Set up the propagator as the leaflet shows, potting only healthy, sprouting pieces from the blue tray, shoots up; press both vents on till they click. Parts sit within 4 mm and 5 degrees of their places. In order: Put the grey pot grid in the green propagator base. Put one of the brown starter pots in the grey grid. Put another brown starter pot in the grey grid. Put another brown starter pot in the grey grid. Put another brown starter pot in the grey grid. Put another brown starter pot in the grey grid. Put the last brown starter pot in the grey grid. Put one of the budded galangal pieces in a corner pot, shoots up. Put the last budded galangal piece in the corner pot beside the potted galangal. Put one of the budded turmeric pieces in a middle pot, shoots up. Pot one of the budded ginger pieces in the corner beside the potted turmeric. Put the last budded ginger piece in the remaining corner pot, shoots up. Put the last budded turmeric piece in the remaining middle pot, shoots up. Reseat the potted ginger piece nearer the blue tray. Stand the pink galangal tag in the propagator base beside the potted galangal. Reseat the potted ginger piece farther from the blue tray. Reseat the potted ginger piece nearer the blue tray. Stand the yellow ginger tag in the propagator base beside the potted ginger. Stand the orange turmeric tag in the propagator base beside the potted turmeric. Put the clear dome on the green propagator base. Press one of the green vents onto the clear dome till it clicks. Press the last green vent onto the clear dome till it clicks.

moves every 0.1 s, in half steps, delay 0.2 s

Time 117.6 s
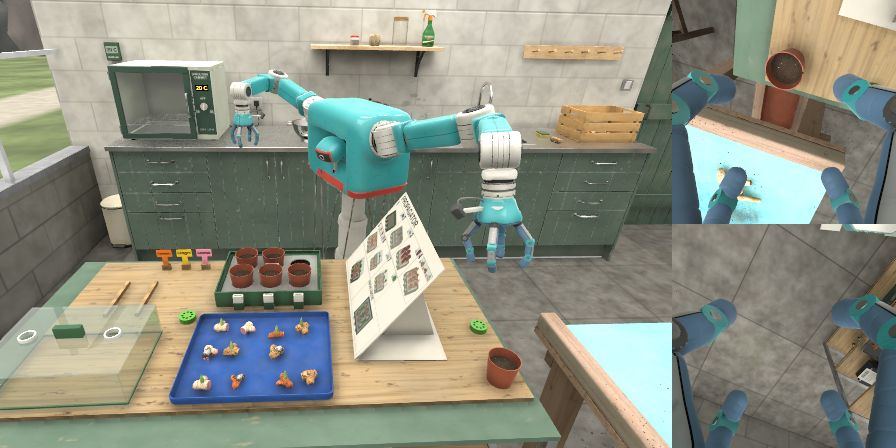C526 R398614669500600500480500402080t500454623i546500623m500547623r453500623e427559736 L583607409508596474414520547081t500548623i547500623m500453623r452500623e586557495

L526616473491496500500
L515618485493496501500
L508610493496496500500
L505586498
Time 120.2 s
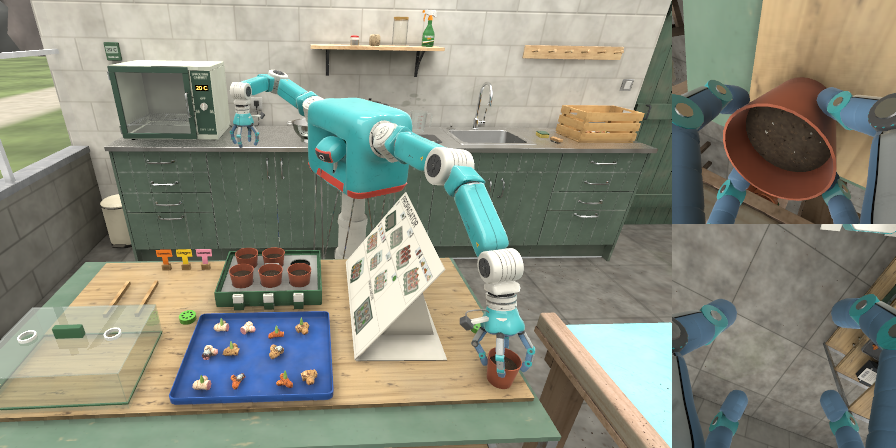C526 R398614669500600500480500402080t500454623i546500623m500547623r453500623e427559735 L590660401510594467413525543059t500536623i536500623m500464623r464500623e569578482

hold
L500464500
L499426502
L498396504
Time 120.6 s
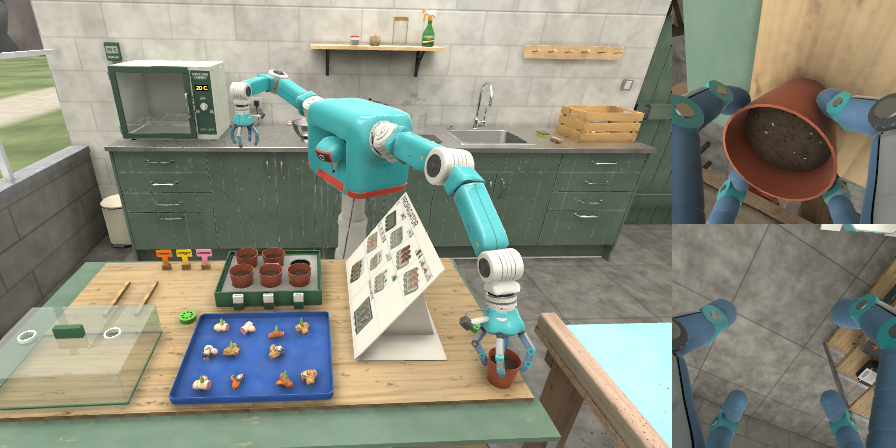C526 R398614669500600500480500402080t500454623i546500623m500547623r453500623e427559735 L590659401510594467413525543058t500536623i536500623m500464623r464500623e570576482

L498380504
L495374504500502500500
L492376507500504500500
L487374511500504500500
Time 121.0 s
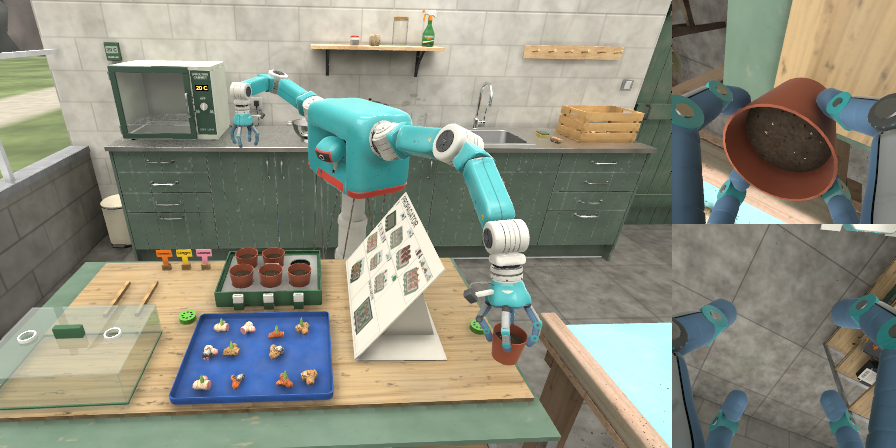C526 R398614669500600500480500402080t500454623i546500623m500547623r453500623e427559735 L589636401510594467413525543058t500536623i536500623m500464623r464500623e578562488

L484376516500504500500
L476380523500504500500
L463388530502504501500
L447402544502504501500
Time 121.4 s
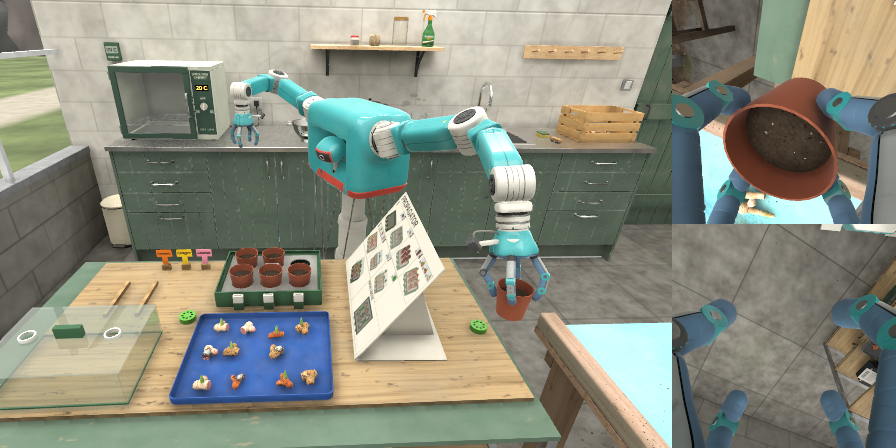C526 R398614669500600500480500402080t500454623i546500623m500547623r453500623e427559735 L586609405509594466414524545058t500536623i536500623m500464623r464500623e586556495

L430420558500504500500e524474531
L419440570500504500500e525476534
L411458575500504500500e521486528
L408472577500504500500
